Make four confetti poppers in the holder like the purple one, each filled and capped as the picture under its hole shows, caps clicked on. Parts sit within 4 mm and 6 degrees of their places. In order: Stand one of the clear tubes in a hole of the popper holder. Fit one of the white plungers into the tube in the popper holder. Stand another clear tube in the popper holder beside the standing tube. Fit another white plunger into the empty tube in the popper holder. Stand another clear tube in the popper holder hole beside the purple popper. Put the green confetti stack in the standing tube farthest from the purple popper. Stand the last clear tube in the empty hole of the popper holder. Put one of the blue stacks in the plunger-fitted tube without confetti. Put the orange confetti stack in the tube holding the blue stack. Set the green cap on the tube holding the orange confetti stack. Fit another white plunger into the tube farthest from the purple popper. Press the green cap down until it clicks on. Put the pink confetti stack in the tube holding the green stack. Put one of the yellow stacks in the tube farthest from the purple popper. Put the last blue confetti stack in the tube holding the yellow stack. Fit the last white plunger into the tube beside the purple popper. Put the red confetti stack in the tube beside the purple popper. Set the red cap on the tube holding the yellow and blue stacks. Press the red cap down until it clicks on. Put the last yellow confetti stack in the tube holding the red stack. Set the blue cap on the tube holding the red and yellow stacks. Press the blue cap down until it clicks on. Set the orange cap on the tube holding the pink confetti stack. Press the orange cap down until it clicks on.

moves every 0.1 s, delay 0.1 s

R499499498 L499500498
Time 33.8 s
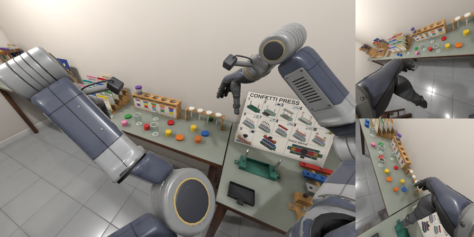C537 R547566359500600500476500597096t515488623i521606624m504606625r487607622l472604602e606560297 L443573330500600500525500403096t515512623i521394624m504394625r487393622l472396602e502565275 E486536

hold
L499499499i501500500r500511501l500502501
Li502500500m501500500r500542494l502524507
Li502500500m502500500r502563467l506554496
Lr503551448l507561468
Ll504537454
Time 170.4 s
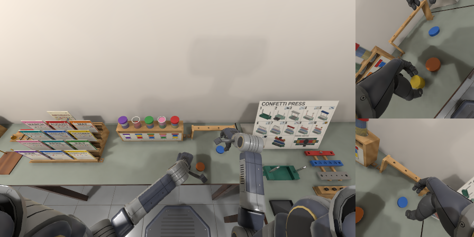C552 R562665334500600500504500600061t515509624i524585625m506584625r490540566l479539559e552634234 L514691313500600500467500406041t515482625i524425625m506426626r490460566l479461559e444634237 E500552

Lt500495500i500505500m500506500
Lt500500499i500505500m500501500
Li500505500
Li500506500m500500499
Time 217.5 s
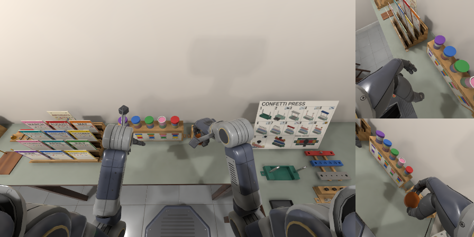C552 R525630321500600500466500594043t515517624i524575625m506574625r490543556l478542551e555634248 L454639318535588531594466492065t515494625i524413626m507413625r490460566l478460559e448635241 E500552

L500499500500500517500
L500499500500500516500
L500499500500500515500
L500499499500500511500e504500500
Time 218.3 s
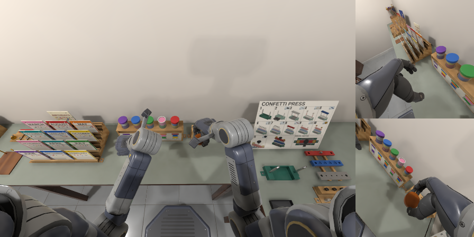C552 R525630321500600500466500594043t515517624i524575625m506574625r490543556l478542551e554634248 L452638318503595531599500489065t515494625i524413626m507413625r490460566l478460559e448635243 E500552

L497499500498515502500
L497499500498517503500
L496499500497517503500
L496499501497518503500
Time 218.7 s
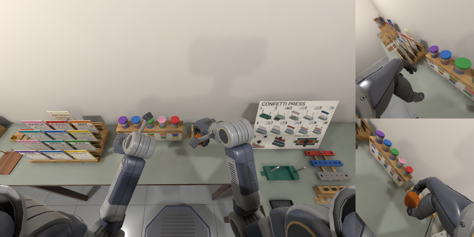C552 R525630321500600500466500594043t515517624i524575625m506574625r490543556l478542551e555634248 L451638319506596526594504467065t515494625i524413626m507413625r490460566l478460559e447635238 E500552

L497499501498518503500
L497499500498517503500
L497499501497518503500
L498499501497518503500
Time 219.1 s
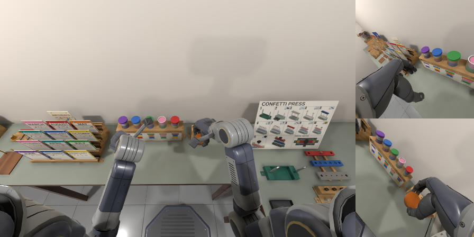C552 R525630321500600500466500594043t515517624i524575625m506574625r490543556l478542551e555634248 L450638319508598520581505442065t515494625i524413626m507413625r490460566l478460559e446634233 E500552

L498499500498518503500
L497499500498518503500
L497499500497517503500
L498499501497517503500
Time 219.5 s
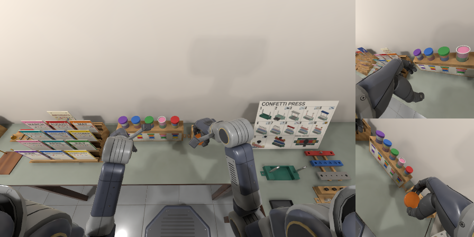C552 R525630321500600500466500594043t515517624i524575625m506574625r490543556l478542551e555634248 L448638320508599514562506422065t515494625i524413626m507413625r490460566l478460559e445634229 E500552

L498499501497518503500
L498499501498518503500
L497499500498518503500
L497499500497518504500
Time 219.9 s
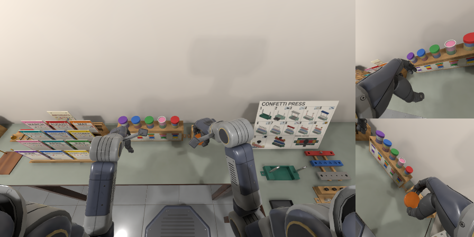C552 R525630321500600500466500594043t515517624i524575625m506574625r490543556l478542551e555634248 L447638320506600507538504408065t515494625i524413626m507413625r490460566l478460559e447634229 E500552

L497499501497517504500
L498499501498517503500
L497499500498516502500
L498499500498513502500
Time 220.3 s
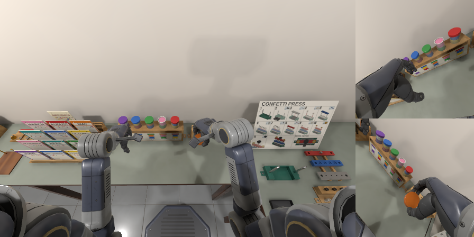C552 R525630321500600500466500594043t515517624i524575625m506574625r490543556l478542551e555634248 L446637321502600502512502401065t515494625i524413626m507413625r490460566l478460559e448634232 E500552

L499499499498508502500
L500499499499504501500
hold
hold
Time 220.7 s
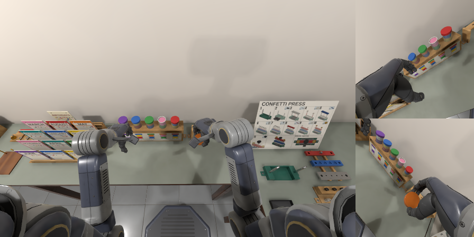C552 R525630321500600500466500594043t515517624i524575625m506574625r490543556l478542551e555634248 L445637321500600500502500400065t515494625i524413626m507413625r490460566l478460559e449634236 E500552

hold
L500500499
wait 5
R501498499
R501495499
R498489501
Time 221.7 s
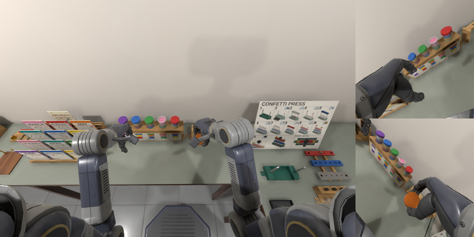C552 R525630321500600500466500594043t515517624i524575625m506574625r490543556l478542551e555634248 L445637321500600500502500400065t515494625i524413626m507413625r490460566l478460559e449634236 E500552

R493481506
R485479513
R474486523
R466495530
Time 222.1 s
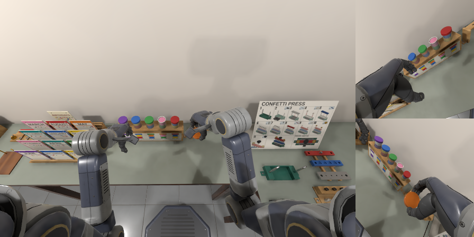C552 R520622326500600500466500594043t515517624i524575625m506574625r490543556l478542551e554632259 L445637321500600500502500400065t515494625i524413626m507413625r490460566l478460559e449634236 E500552

R463503533
R463508533
R463510533
R464510533
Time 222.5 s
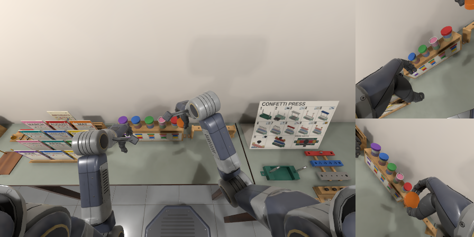C552 R504624341500600499466501594043t515517624i524575625m506574625r490543556l478542551e549627272 L445637321500600500502500400065t515494625i524413626m507413625r490460566l478460559e449634235 E500552

R464511533
R464514533
R465518532
R470522527
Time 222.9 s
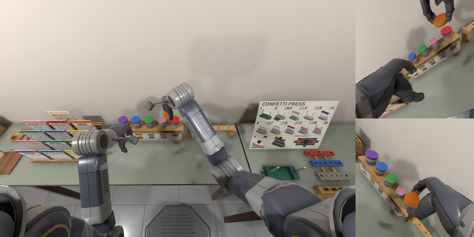C552 R488630356500600499466501594043t515517624i524575625m506574625r490543556l478542551e543621282 L445637321500600500502500400065t515494625i524413626m507413625r490460566l478460559e449634235 E500552

R478526520
R487524512
R495517504
R500508500
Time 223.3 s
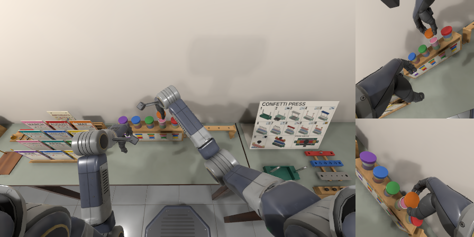C552 R479640364500600500466500594043t515517624i524575625m506574625r490543556l478542551e538617286 L446637321500600500502500400065t515494625i524413626m507413625r490460566l478460559e449634235 E500552

hold
R501501499
hold
hold
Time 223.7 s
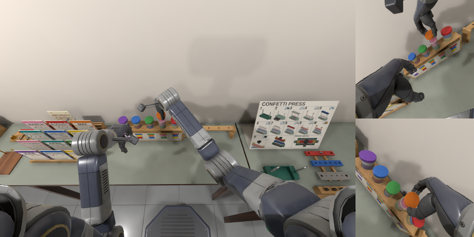C552 R479642364500600500466500594043t515517624i524575625m506574625r490543556l478542551e538617285 L445637321500600500502500400065t515494625i524413626m507413625r490460566l478460559e449634235 E500552

hold
R501499498
hold
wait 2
R501502499499500500500
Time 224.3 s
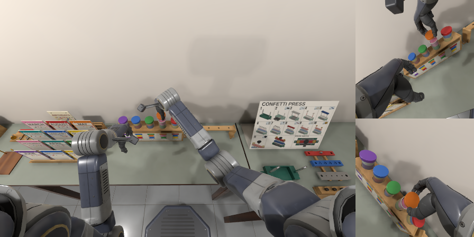C552 R479642364500600500466500594043t515517624i524575625m506574625r490543556l478542551e538618285 L445637321500600500502500400065t515494625i524413626m507413625r490460566l478460559e449634235 E500552

R502507500498500502500
R503512500498500503500
R503515500498500502500
R502515499
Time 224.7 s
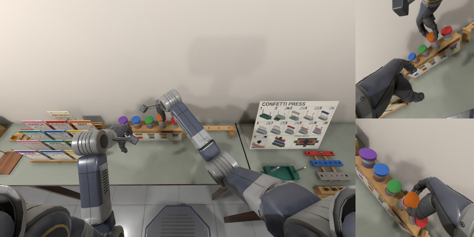C552 R480646364497600497466502594043t515517624i524575625m506574625r490543556l478542551e539618284 L445637321500600500502500400065t515494625i524413626m507413625r490460566l478460559e449634235 E500552

R501515499500500501500
R500514499
R501511498
R501505499500500500500
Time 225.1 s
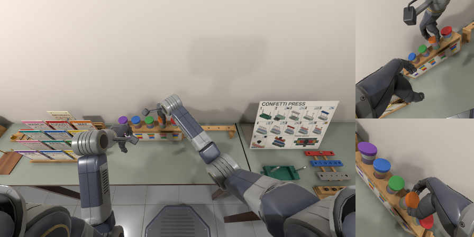C552 R480652365496600497466502594042t515517624i524575625m506574625r490543556l478542551e540619283 L445637321500600500502500400065t515494625i524413626m507413625r490460566l478460559e449634235 E500552

R501505499
hold
hold
R501502499t501509499i500496499m500496499
R501499499t500502500i500499500m500499500
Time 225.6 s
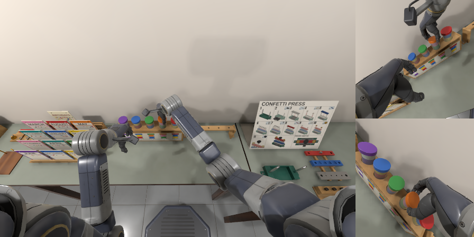C552 R480652365496600497466502594042t515517624i524575625m506574625r490543556l478542551e540620283 L445637321500600500502500400065t515494625i524413626m507413625r490460566l478460559e449634236 E500552

Rt500499500i500501500m500501500
Rt500498500i500503500m500503500
Rt500497500i500504500m500504500
R500496499t500494500i500507500m500507500r500499501l500499501
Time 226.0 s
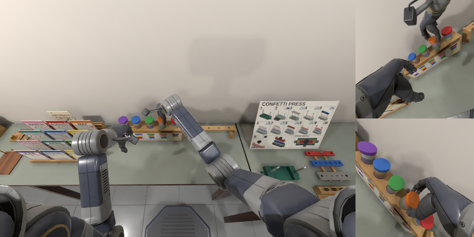C552 R480652364496600496466502594047t515515624i524577625m506576625r490543556l478542551e540619283 L445637321500600500502500400065t515494625i524413626m507413625r490460566l478460559e449634235 E500552

R500485499m500507500r500500503l500500503
R500476500t500497500r500499505l501498505
R499480505r500497505l500499503
R497490511i500501500r500498505l501498505
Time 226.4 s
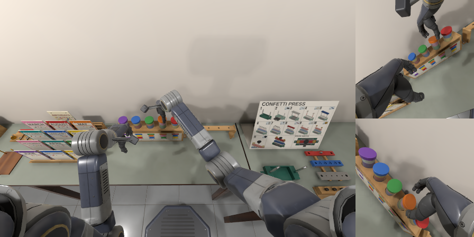C552 R480645365496600497466502594059t515510625i524583625m506583625r490542560l478540555e539618284 L445637321500600500502500400065t515494625i524413626m507413625r490460566l478460559e449634235 E500552

R494500516r500499504
R494506518
R497505511r500500502
Rl500500501
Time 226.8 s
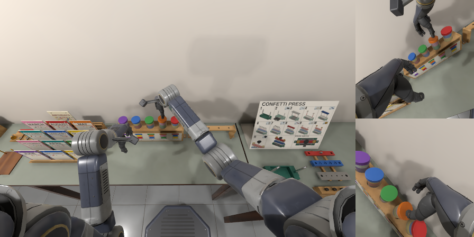C552 R477646372497600496466503594059t515510625i524584625m506584625r490540565l479539559e536613289 L445637321500600500502500400065t515494625i524413626m507413625r490460566l478460559e449634235 E500552

Rr500500501
hold
hold
R500500499
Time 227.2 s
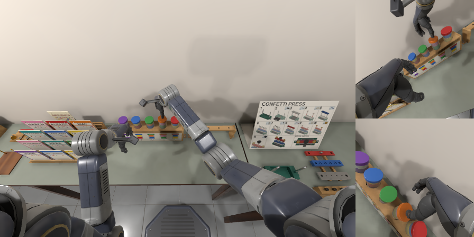C552 R477646372496600496466502594059t515510625i524584625m506584625r490540566l478539560e536613290 L445637321500600500502500400065t515494625i524413626m507413625r490460566l478460559e449634235 E500552

hold
hold
R501499499
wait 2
R499499498
R497500498
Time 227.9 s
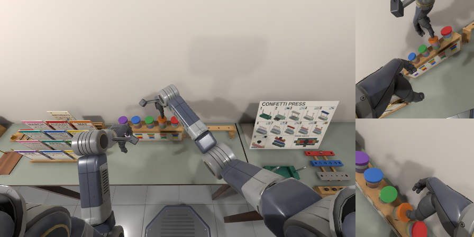C552 R477646372496600496466502594059t515510625i524584625m506584625r490540566l478539560e536613290 L445637321500600500502500400065t515494625i524413626m507413625r490460566l478460559e449634235 E500552

R498504498
R500507499
R500506498
R500505497
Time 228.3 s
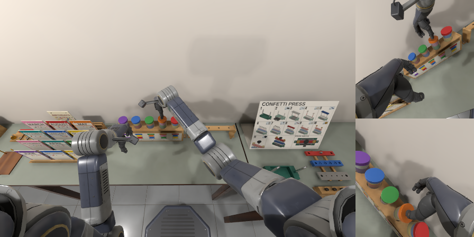C552 R476647372496600497466502594060t515509624i524584625m506584625r490540566l478539560e535613290 L445637321500600500502500400065t515494625i524413626m507413625r490460566l478460559e449634235 E500552

R499507497
R498504499
R499503498
R500502498t502502500
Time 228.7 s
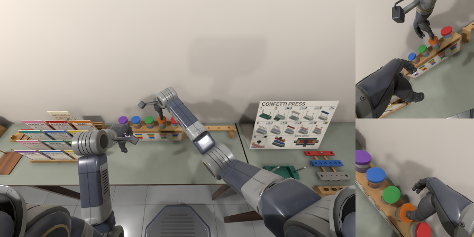C552 R475649372496600496466502594061t514508624i524584625m506584625r490540566l478539560e535613289 L445637321500600500502500400065t515494625i524413626m507413625r490460566l478460559e449634235 E500552

R500495498t502503500
R500489499t503503500
R500489499t501501500
hold
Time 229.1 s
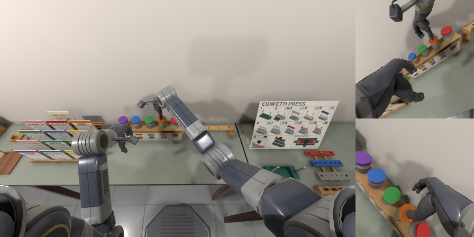C552 R475647371497600496466502594059t515510624i524584625m506584625r490540566l478539560e535613290 L445637321500600500502500400065t515494625i524413626m507413625r490460566l478460559e449634235 E500552

hold
R502499499
hold
hold
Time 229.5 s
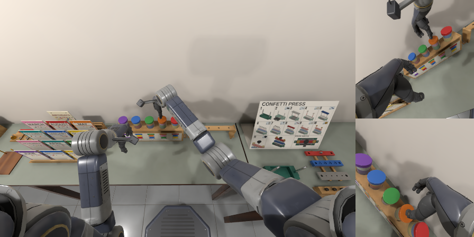C552 R475646371497600496466502594058t516510624i524584625m506584625r490540566l478539560e535613290 L445637321500600500502500400065t515494625i524413626m507413625r490460566l478460559e449634235 E500552

hold
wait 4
R503502499t499502500i500499500m500499500
R505506499t500507500i500496500m500497500r500500499l501500499
R505510498t500503500i500498500m500499500r500500501l501500500
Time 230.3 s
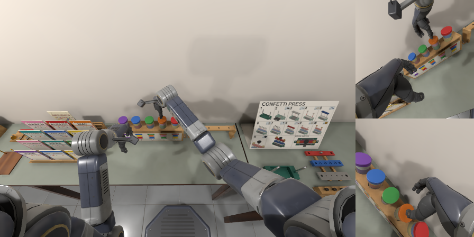C552 R476646371497600496466502594057t515511624i524583625m506583625r490540566l478539560e535613290 L445637321500600500502500400065t515494625i524413626m507413625r490460566l478460559e449634235 E500552

R503511498t500499500m500499500
R501513499r500500501
R501520498
R501524498 L500500500
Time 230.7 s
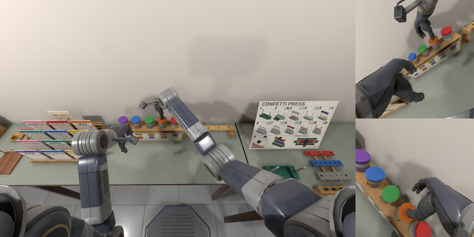C552 R476649372496600497466501594055t515512624i524581625m506582625r490540566l479539560e536614290 L445637321500600500502500400065t515494625i524413626m507413625r490460566l478460559e449635236 E500552

R503527497t500499501
R504528496
R504524496t501501501
R504509495
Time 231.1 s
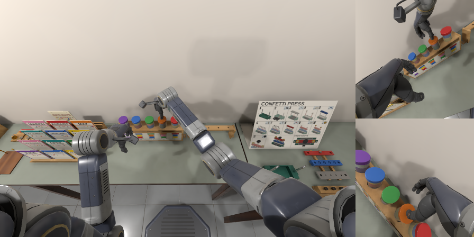C552 R476649374496600496466502594056t514510624i524581625m506582625r490540566l479539560e535612292 L445637322500600500502500400065t515494625i524413626m507413625r490460566l478460559e449635237 E500552

R504494496t501501501
R502491498t501499501
R501492498
hold
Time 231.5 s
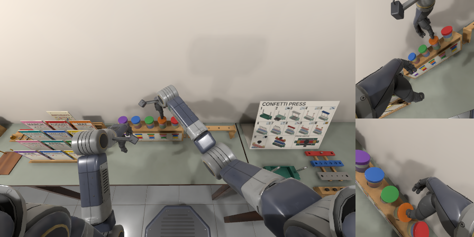C552 R477647371497600495466503594055t515512625i524581625m506582625r490540566l479539560e535613289 L445637321500600500502500400065t515494625i524413626m507413625r490460566l478460559e449634235 E500552

hold
hold
hold
R500500500
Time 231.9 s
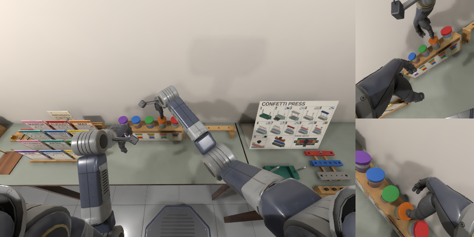C552 R477647371497600496466502594055t516512625i524581625m506582625r490540566l479539560e536613289 L445637321500600500502500400065t515494625i524413626m507413625r490460566l478460559e449634235 E500552

R500499500
R500499499
hold
hold
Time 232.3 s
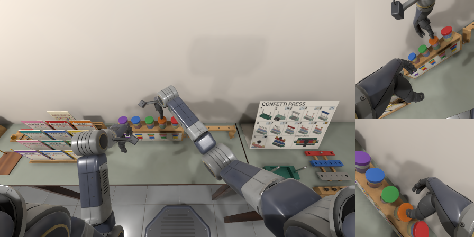C552 R476647371496600496466502594055t516512625i524581625m506582625r490540566l479539560e536613289 L445637321500600500502500400065t515494625i524413626m507413625r490460566l478460559e449634235 E500552

hold
R501498499t499491499i500509500m500509500
R501494499t499488499i500513500m500512500
R504486497500501500500t500489500m500511500
R511477492500502500500
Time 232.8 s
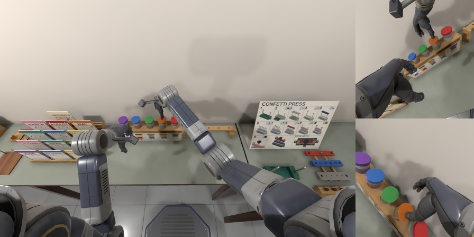C552 R477645371497600496466502594074t515503624i524592626m506591625r490540566l479539560e535613289 L445637321500600500502500400065t515494625i524413626m507413625r490460566l478460559e449634235 E500552

R521475484500503500500
R533481476500504499500
R541488471500504499500
R544494468500504499500
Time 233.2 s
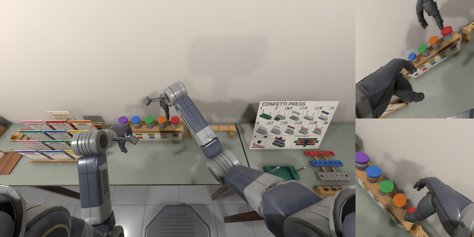C552 R487636364497600497471502596081t515499625i524594625m506594625r490540566l479539560e540617286 L445637321500600500502500400065t515494625i524413626m507413625r490460566l478460559e449634235 E500552

R544498468500505499500
R543500468500506499500
R543500468500505499500
R544500468500505498500
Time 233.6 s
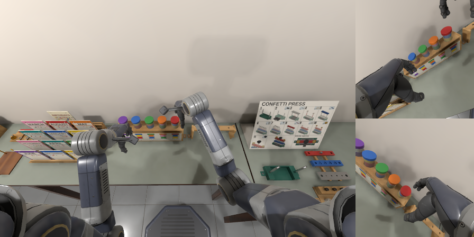C552 R506635350497600499479501598081t515499625i524594625m506594625r490540566l479539560e548627273 L445637321500600500502500400065t515494625i524413626m507413625r490460566l478460559e449634235 E500552

R544500468500505498500
R544500468500505499500
R543502469500505499500
R543505469500505499500
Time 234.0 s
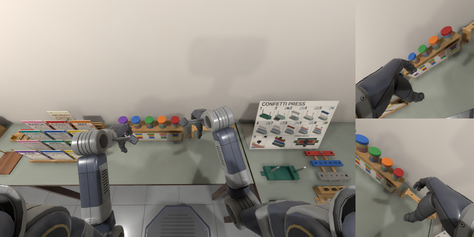C552 R525635337498600500486500599081t515499625i524594625m506594625r490540566l479539560e553632258 L445637321500600500502500400065t515494625i524413626m507413625r490460566l478460559e449634235 E500552

R539511471500504499500
R532519476500504499500
R522520483
R511516491500502499500
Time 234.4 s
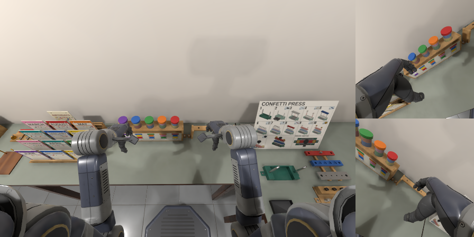C552 R541641326499600500493500600081t515499625i524594625m506594625r490540566l479539560e554635240 L445637321500600500502500400065t515494625i524413626m507413625r490460566l478460559e449634236 E500552

R503510497
R500505500
hold
hold
